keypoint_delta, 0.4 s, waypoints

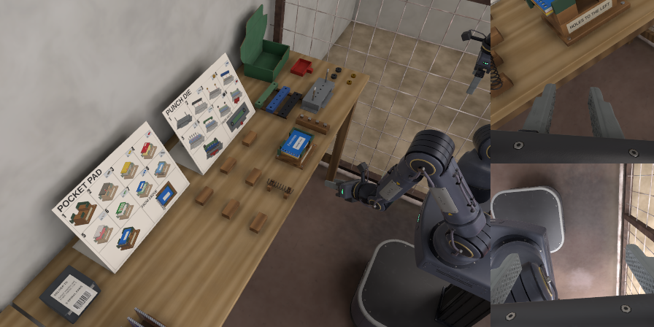R 792 843 1079, 0 100 0, 50 0 86, 110. L 320 1128 852, -52 54 67, 86 31 41, 34. Base. Camera 1196, 0 77 64, 100 0 0

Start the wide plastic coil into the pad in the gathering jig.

R499500501 L472567477423396506449416466 B500500500
